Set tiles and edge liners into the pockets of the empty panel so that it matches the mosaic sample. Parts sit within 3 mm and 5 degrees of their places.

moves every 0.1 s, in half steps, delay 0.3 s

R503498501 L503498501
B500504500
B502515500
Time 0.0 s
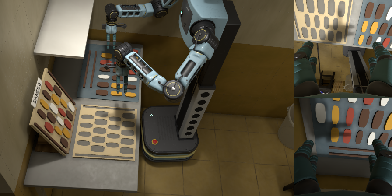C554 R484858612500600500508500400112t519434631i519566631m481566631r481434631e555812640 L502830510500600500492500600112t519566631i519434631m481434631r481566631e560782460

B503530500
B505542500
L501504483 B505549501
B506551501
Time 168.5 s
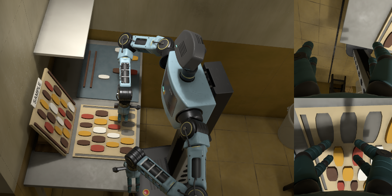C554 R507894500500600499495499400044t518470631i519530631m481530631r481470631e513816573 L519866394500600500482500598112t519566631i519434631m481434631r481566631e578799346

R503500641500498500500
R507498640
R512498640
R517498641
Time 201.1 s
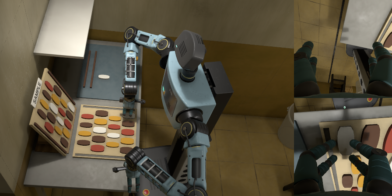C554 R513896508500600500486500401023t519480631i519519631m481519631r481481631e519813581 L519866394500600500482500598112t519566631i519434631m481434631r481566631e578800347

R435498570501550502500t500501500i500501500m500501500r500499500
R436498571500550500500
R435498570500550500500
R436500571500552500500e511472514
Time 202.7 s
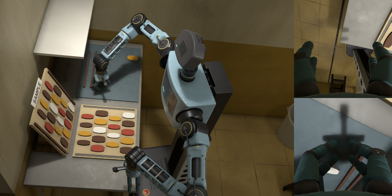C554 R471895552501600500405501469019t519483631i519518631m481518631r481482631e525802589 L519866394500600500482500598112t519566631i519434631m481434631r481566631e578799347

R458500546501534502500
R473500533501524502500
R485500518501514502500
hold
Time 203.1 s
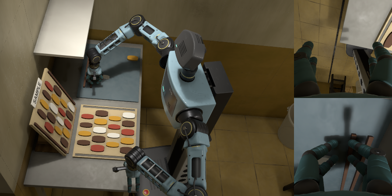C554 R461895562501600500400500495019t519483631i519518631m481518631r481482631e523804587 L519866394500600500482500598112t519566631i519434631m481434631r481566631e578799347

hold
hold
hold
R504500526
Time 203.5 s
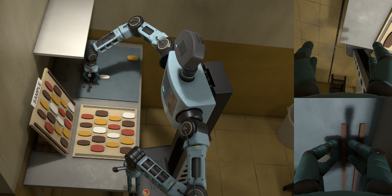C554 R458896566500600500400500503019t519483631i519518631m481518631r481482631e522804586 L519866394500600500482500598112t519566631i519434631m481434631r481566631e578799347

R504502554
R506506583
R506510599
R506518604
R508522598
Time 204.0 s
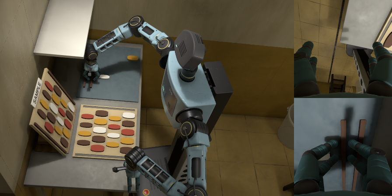C554 R458896570500600500400500503019t519483631i519518631m481518631r481482631e523804587 L519866394500600500482500598112t519566631i519434631m481434631r481566631e578799347

R505524574
R505524551
R502520527
R503516512
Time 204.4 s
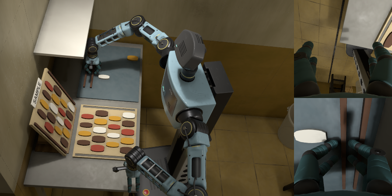C554 R458899586500600500400500503019t519483631i519518631m481518631r481482631e524805587 L519866394500600500482500598112t519566631i519434631m481434631r481566631e578799347

R502510503
hold
hold
Rt500504500i500496500m500496500r500504500
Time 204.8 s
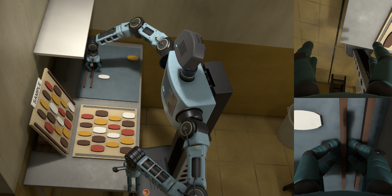C554 R458902591500600500400500503019t519483631i519518631m481518631r481482631e523807586 L519866394500600500482500598112t519566631i519434631m481434631r481566631e578799347

hold
Rt500504500i500496500m500496500r500504500
Rt500504500i500496500m500496500r500504500
Rt500504500i500496500m500496500r500504500
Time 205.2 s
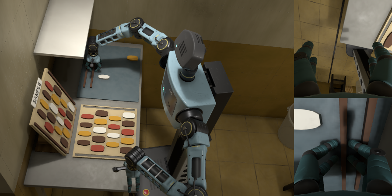C554 R458903591500600500400500503015t519485631i519516631m481516631r481484631e523807586 L519866394500600500482500598112t519566631i519434631m481434631r481566631e578799347

Rt500499500i500501500m500501500r500504500
Rt500501500i500499500m500499500r500499500
Rt500504498i500493497m500493497r500504498
Rt500508497i500488496m500488496r500509496
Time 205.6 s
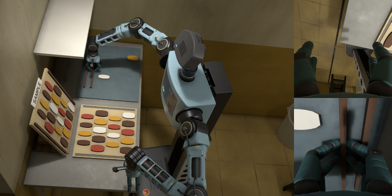C554 R458903591500600500400500503009t519488631i519514631m481514631r481488631e523807586 L519866394500600500482500598112t519566631i519434631m481434631r481566631e578799347

Rm500489496
R502496499
R502488499i500491497m500491497
R503478498
R504466495500498500500
R506460487500494500500
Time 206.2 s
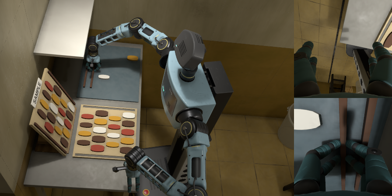C554 R458903591500600500400500503007t519489631i519513631m481512631r481488631e523807586 L519866394500600500482500598112t519566631i519434631m481434631r481566631e578799347

R511462472500484500500
R518470456500474500500
R524480439500464500500e513478513
R530490426500456500500e511482510
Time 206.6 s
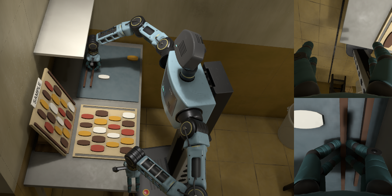C554 R459898590500600500400500502007t519489631i519513631m481512631r481488630e526804589 L519866394500600500482500598112t519566631i519434631m481434631r481566631e578799347

R531496420499452498500
R534498417499452498500
R534498417499452498500
R534498417500450500500
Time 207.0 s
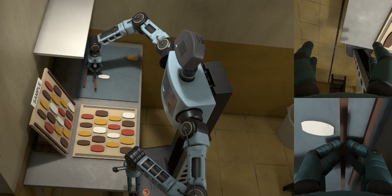C554 R462895581499600501402499482007t519489631i519513631m481512631r481488630e528800591 L519866394500600500482500598112t519566631i519434631m481434631r481566631e578799347

R534498417500450500500
R534498417497450499500
R534498417497450499500
R532498418499450498500
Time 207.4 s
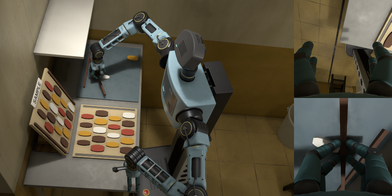C554 R468895568500600501410500455007t519489631i519513631m481512631r481488630e529800591 L519866394500600500482500598112t519566631i519434631m481434631r481566631e578799347

R532498418500452500500
R532498418500452500500
R534498417500452500500t500506498i500490496m500491496
R534498417499450498500
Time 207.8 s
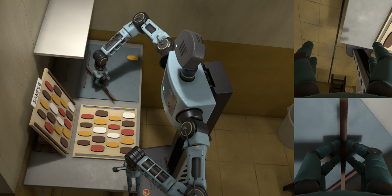C554 R473895554500600500426500432007t519489631i519513631m481512631r481488630e528801590 L519866394500600500482500598112t519566631i519434631m481434631r481566631e578799347

R535500418499450498500e475516482
R532500418500450500500e472514480
R532498418500452500500
R533498419500452500500
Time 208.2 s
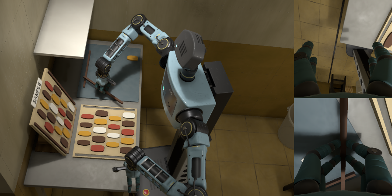C554 R478895541500600501447500415007t519489631i519513631m481512631r481488631e525804588 L519866394500600500482500598112t519566631i519434631m481434631r481566631e578799347

R533502419497452499500
R532506425497454499500
R526510435497460499500
R521514450500470500500
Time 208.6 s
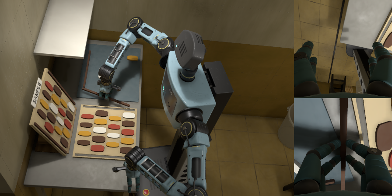C554 R483895528500600501473501404007t519489631i519513631m481512631r481488631e520807584 L519866394500600500482500598112t519566631i519434631m481434631r481566631e578799347

R514514468500482500500
R509512483500490500500
R504508495
hold
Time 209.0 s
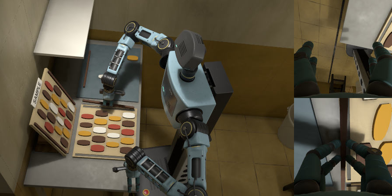C554 R487897517500600500494500400007t519489631i519513631m481512631r481488631e517811580 L519866394500600500482500598112t519566631i519434631m481434631r481566631e578799347

hold
hold
R503506501499498498500
R504514500501496497500
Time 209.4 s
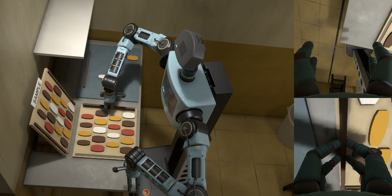C554 R488899516500600500497500400007t519489631i519513631m481512631r481488631e516811579 L519866394500600500482500598112t519566631i519434631m481434631r481566631e578799347

R505516501
R503514501
R498508501
R494504501
R496502500
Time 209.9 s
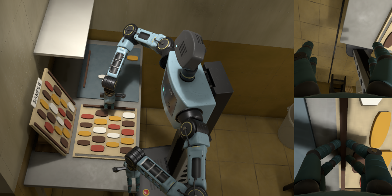C554 R488901516501600500498500400007t519489631i519513631m481512631r481488631e516812579 L519866394500600500482500598112t519566631i519434631m481434631r481566631e578799347

R497504499499500503500t500505499i500492497m500494498r500506498
Rt500502499i500497499m500498499r500502499
R498502501t500499500i500501500m500501500r500499500
Rt500497500i500503500m500503500r500497500
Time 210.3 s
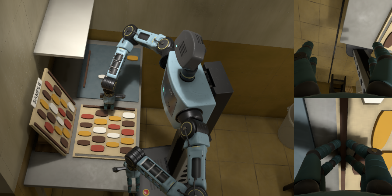C554 R487902516502600500498500400007t519489631i519513631m481512631r481488631e516813578 L520866394500600500482500598112t519566631i519434631m481434631r481566631e578799347

Rt500497500i500503500m500503500r500497500
Rm500503500
Rt500498500m500502500r500499500
hold
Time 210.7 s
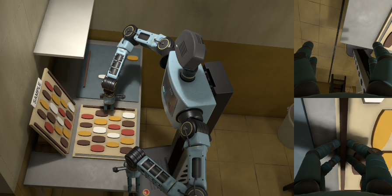C554 R487902516500600500498500400012t519487631i519515631m481514631r481486631e516813578 L519866394500600500482500598112t519566631i519434631m481434631r481566631e578799347

R503498501
R503490501
R501482502t500499500i500501500m500502500r500499500
R499472503501504502500
R495466508501508502500t500499500r500498500
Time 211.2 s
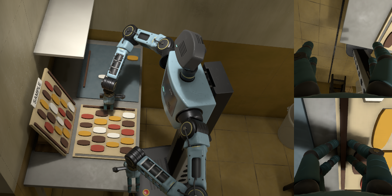C554 R487902516500600500498500400016t519484631i519516631m481516631r481485631e516813578 L519866394500600500482500598112t519566631i519434631m481434631r481566631e578799347

R488468519500516500500t500499500
R478474530500526500500
R469484542500536500500
R463492550500546500500
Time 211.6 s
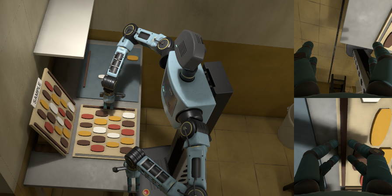C554 R486898517500600500496500400018t519483631i519517631m481517631r481483631e517811580 L519866394500600500482500598112t519566631i519434631m481434631r481566631e578799347

R459496555500550500500
R457498556500550500500
R457498556500550500500
R457498556501550502500
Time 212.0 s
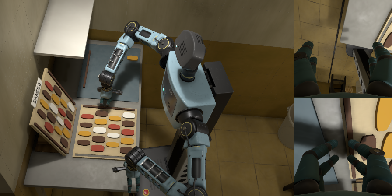C554 R481895523500600500476500403018t519483631i519517631m481517631r481483631e519808582 L519866394500600500482500598112t519566631i519434631m481434631r481566631e578799347

R457498556501552502500
R457498556499552503500
R459500555499552503500
R459498555501552502500e496492500
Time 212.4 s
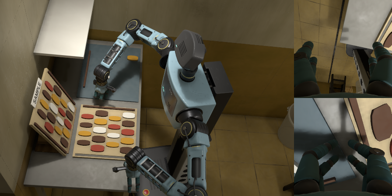C554 R474895532501600500450500414018t519483631i519517631m481517631r481483631e520807584 L519866394500600500482500598112t519566631i519434631m481434631r481566631e578799347

R459498555500550500500
R457498556500550500500
R457498556500550500500
R457498556501552502500
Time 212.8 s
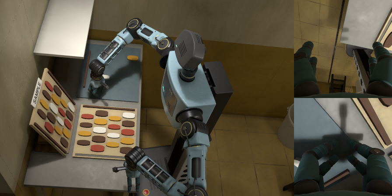C554 R467895541500600500427500432018t519483631i519517631m481517631r481483631e520806584 L519866394500600500482500598112t519566631i519434631m481434631r481566631e578799347

R457498556501552502500
R459500555501552502500
R457500556501550502500
R459498555501550502500
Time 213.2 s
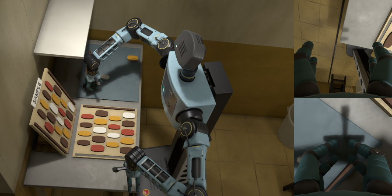C554 R459895550500600500410500456018t519483631i519517631m481517631r481483631e519806584 L519866394500600500482500598112t519566631i519434631m481434631r481566631e578799346

R460500554501548502500
R465500547501544502500
R472500538501534502500
R480500526501524502500
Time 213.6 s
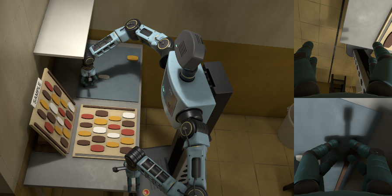C554 R452895559500600500402500483018t519483631i519517631m481517631r481483631e517807582 L519866394500600500482500598112t519566631i519434631m481434631r481566631e578799346

R490498515501514502500
hold
hold
hold
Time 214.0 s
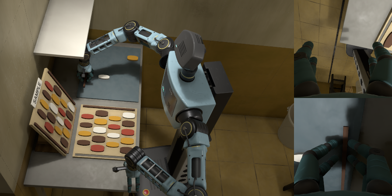C554 R447896565500600500400500502018t519483631i519517631m481517631r481483631e515808580 L519866394500600500482500598112t519566631i519434631m481434631r481566631e578799346

R504500526500500500500
R504502554
R507506585
R508512603
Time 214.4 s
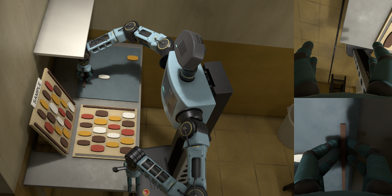C554 R447896566500600500400500503018t519483631i519517631m481517631r481483631e516808580 L519866394500600500482500598112t519566631i519434631m481434631r481566631e578799346

R508520607
R508524598
R506526576
R505526551
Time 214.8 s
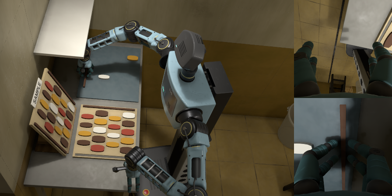C554 R448897579500600500400500503018t519483631i519517631m481517631r481483631e517809581 L519866394500600500482500598112t519566631i519434631m481434631r481566631e578799346

R502520527
R502516511
hold
hold
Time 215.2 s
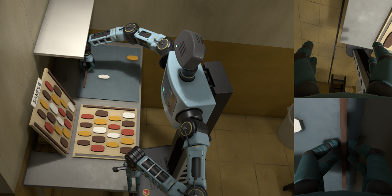C554 R448901591500600500400500503018t519483631i519517631m481517631r481483631e515812578 L519866394500600500482500598112t519566631i519434631m481434631r481566631e578799346

hold
Rt500505500i500494500m500496500r500504500
hold
Rt500506499i500494499m500496500r500504500
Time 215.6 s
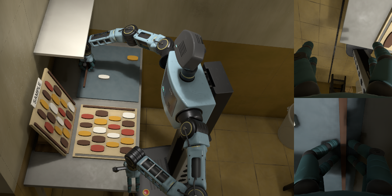C554 R448903592500600500400500503018t519483631i519517631m481517631r481483631e515813577 L519866394500600500482500598112t519566631i519434631m481434631r481566631e578799346

Rt500506499i500499499m500496500r500504500
Rt500501500m500496500r500504500
Rm500501500r500505500
Rt500502499i500497499m500498499r500501499
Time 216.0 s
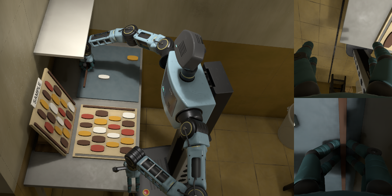C554 R448903592500600500400500503009t519488631i519514631m481514631r481487631e515813577 L519866394500600500482500598112t519566631i519434631m481434631r481566631e578799346

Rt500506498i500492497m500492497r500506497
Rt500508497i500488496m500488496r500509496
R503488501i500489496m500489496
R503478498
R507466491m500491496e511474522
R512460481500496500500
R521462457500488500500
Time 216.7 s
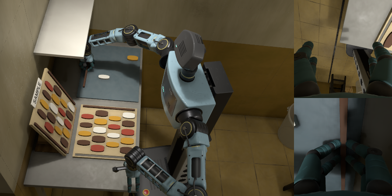C554 R448902592500600500400500503007t519489631i519513631m481512631r481489631e515812578 L519866394500600500482500598112t519566631i519434631m481434631r481566631e578799346

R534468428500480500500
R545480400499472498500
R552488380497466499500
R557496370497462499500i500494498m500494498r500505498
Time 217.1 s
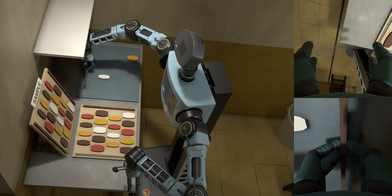C554 R450897586500600501400500498007t519489631i519513631m481512631r481489631e519807583 L519866394500600500482500598112t519566631i519434631m481434631r481566631e578799347

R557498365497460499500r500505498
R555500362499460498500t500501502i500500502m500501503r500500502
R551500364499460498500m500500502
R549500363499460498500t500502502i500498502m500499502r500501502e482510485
